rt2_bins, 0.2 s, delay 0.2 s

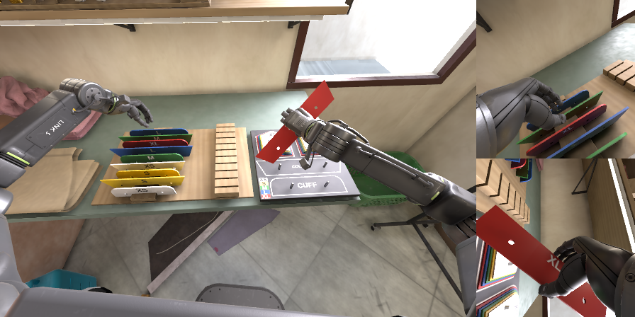R 596 -139 180, 67 -24 -70, 57 78 28, 58, tips 13 4 105, 18 75 106, 3 75 105, -11 74 102, -23 71 93. L 606 357 159, 0 -31 -95, -100 -9 3, 14, tips 13 -26 105, 20 -52 106, 5 -52 106, -8 -33 56, -18 -33 50. Base. Head 4 51. Camera 130 7 582, 63 5 -78, 8 -100 0

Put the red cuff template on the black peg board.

0 125 121 121 143 146 114 119 128 128 128 128 128 128 128 128 128 128 128 128 128 128 128 128 133 116 132 128 129 210 128 128 128 128 128 128 128 128 128 128 128 128 128 128 128 128 128 128 128 128
